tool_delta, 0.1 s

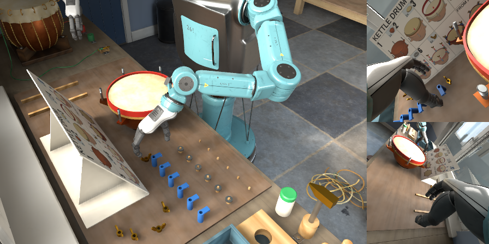R -413 579 1185, 0 100 0, 12 0 -99, 60, tips 15 9 124, 21 84 125, 4 84 125. L -95 689 674, 0 100 0, 82 0 57, 84, tips 15 1 124, 24 -98 126, 6 -99 125. Base. Camera 790, -1 67 75, 100 1 0

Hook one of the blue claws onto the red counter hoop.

R500500500500500500501t500500500i500499500m500500500 L500503515500500500481t500488500i500511500m500512500 B500500500
